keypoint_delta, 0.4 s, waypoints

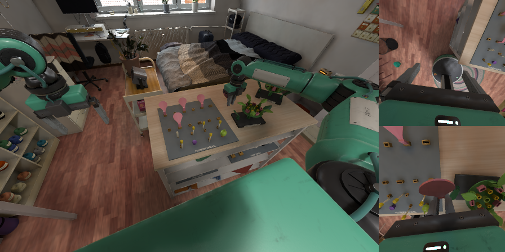R 241 466 571, 1 100 -3, 91 0 42, 14. L -329 307 264, 0 100 0, 93 0 36, 110. Base. Camera 1450, 1 76 65, 100 -1 0

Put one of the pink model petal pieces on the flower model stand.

R589468518505500500488500510 L500500500500500500500500500 B500500500
